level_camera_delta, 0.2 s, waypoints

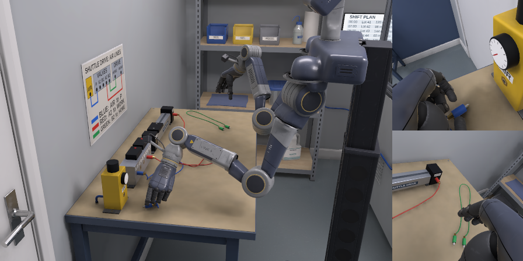R 127 498 1648, -19 98 -8, -41 0 91, 96, tips 15 -12 123, 21 106 124, 4 106 125, -13 107 122, -28 104 102. L -159 703 1084, -36 93 5, 13 0 99, 13, tips 17 -27 106, 17 -68 107, 6 -44 74, -10 -40 66, -21 -39 59. Base. Camera 725, 0 38 92, 100 0 0

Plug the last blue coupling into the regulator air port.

R501500500 L511485506500490500491t501492498i502509497m500500500r500500499l501500500 B500500500
